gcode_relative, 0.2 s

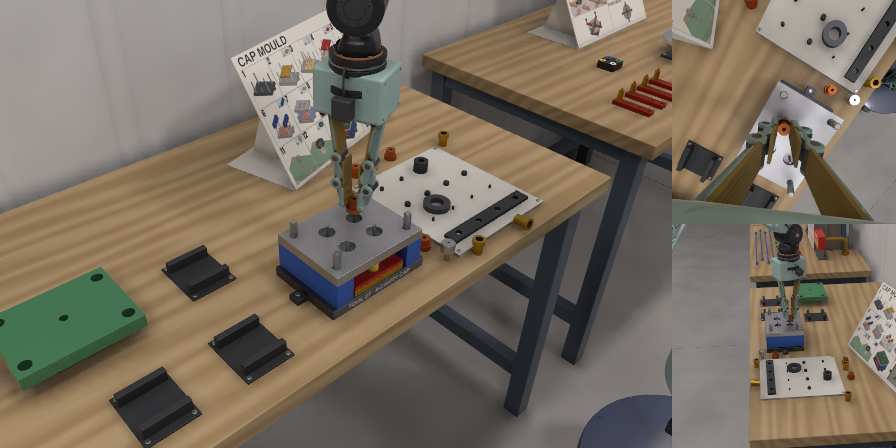R 502 -597 132, 0 0 -100, -38 93 0, 21. Camera 1166 99 780, -53 -60 -60, -75 66 0

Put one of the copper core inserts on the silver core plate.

G91 G1 X0.0 Y0.1 Z-6.0 A0.0 B0.0 C0.0 S0.1
